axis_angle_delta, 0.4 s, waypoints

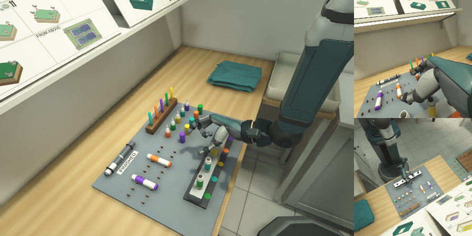R 594 86 921, 60 59 -54, 76 -64 15, 41, tips 15 8 124, 15 85 125, 7 43 74. Camera 434 451 1383, 38 -62 -68, -87 -49 -4

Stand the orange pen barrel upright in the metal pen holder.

position: 4.1 2.1 -1.6; rotation: -0.79 0.42 0.44 25.0; gripper: 4.1; thumb: 0.0 0.0 0.0; index: 0.0 0.0 0.0; middle: 0.0 0.0 0.0
